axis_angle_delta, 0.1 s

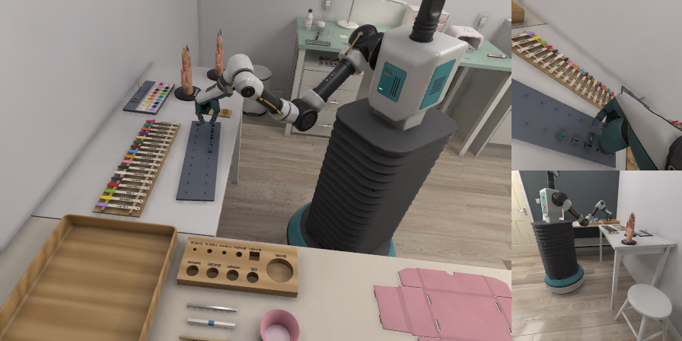R 606 -303 894, 0 0 -100, 77 -63 0, 5, tips 15 32 124, 16 61 126, 6 43 74, -10 40 66, -22 39 59. Base. Camera 1004 558 1516, -44 -60 -66, -85 53 8

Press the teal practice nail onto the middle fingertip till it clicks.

position: 0.7 3.0 -3.0; rotation: 0.73 -0.26 0.63 0.1; gripper: 0.5; thumb: 0.0 0.0 0.0; index: 0.0 0.0 0.0; middle: 0.0 -0.1 -0.1; ring: 0.0 0.0 0.0; little: 0.0 0.0 0.0
base: 0.0 0.0 0.0
